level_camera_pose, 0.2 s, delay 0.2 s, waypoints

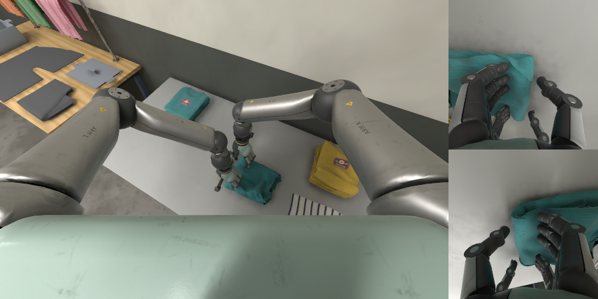R 89 750 362, 7 99 -16, 85 -14 -51, 48, tips 0 -33 145, 23 32 147, 0 32 147, -23 32 147. L 28 751 262, 17 99 2, -85 14 50, 47, tips 0 33 145, 23 -32 147, 0 -32 147, -23 -32 147. Base. Head 0 60. Camera 1584, 0 87 49, 100 0 0
R522688340507599484585486449048t500500500i500500500m500500500r500500500 L507688316517599502415514550047t500500500i500500500m500500500r500500500 B500500500 E500500

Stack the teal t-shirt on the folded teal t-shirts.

L507688316517599502415514550048 B500499500 E500499
